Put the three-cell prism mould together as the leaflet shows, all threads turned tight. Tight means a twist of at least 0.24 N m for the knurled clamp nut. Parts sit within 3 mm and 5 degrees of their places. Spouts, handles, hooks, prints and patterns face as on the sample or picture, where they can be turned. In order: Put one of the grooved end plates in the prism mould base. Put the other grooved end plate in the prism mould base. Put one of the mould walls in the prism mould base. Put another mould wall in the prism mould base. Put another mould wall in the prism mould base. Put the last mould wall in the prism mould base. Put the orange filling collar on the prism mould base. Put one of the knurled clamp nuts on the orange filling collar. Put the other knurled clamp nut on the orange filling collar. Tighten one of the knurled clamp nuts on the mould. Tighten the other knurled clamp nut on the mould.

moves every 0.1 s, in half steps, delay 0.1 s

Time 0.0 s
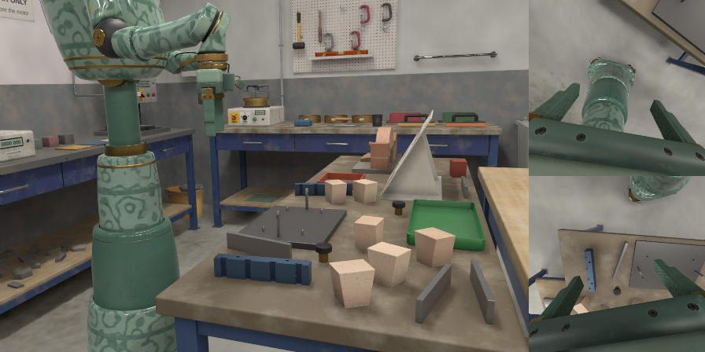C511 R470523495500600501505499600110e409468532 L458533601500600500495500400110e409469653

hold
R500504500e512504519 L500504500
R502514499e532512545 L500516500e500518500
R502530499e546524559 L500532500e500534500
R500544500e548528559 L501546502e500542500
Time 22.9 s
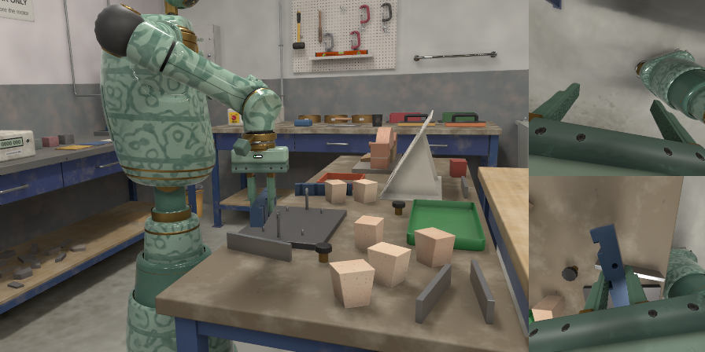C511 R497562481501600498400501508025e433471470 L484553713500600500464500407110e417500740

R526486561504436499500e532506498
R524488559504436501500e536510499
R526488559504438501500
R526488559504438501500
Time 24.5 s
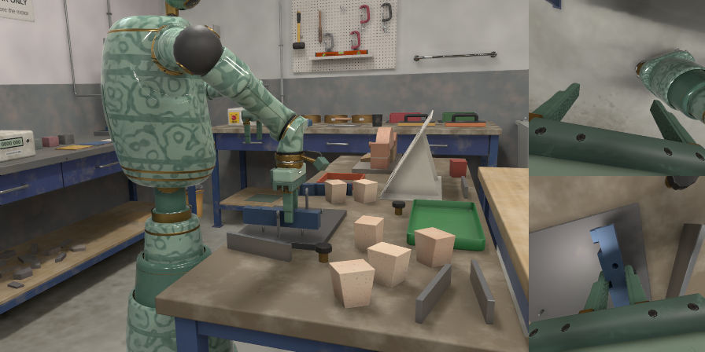C511 R512578514501600501465501406025e467481474 L484553713500600500464500407110e417500740

hold
R498490502
R499492504501498504500
R501492506
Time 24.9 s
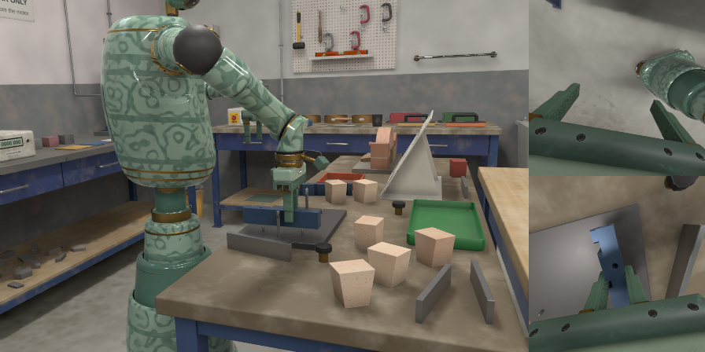C511 R512578514501600501465501406025e467481474 L484553713500600500464500407110e417500740

R503494506501498504500
R502494504e515498506
R501496504
R500496502500500502500
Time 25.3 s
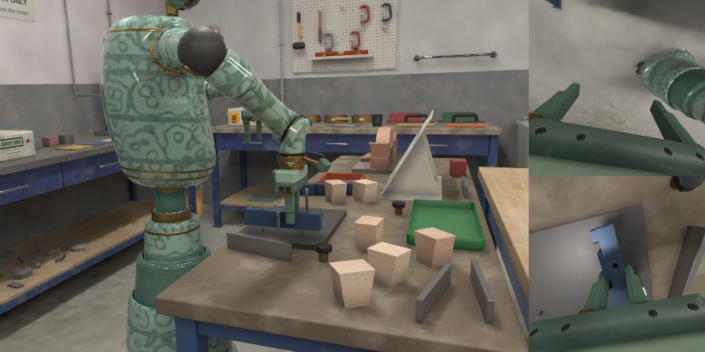C511 R513579515500600500467500406025e469481475 L484553713500600500464500407110e417500740

R496498501
R496496501
R496498502
R496498502
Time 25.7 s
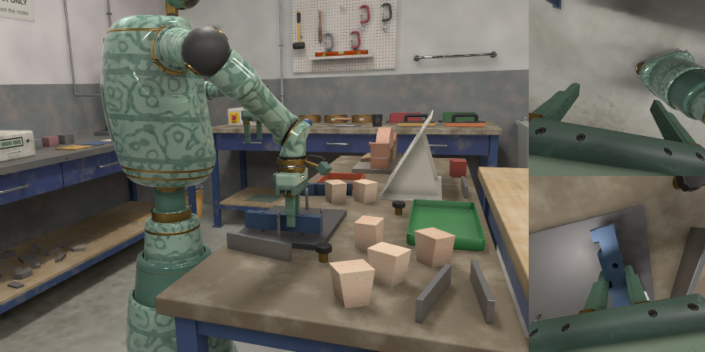C511 R513581515500600500467500406025e470481475 L484553713500600500464500407110e417500740

R498498502
R498496500
R496496501
R498498500
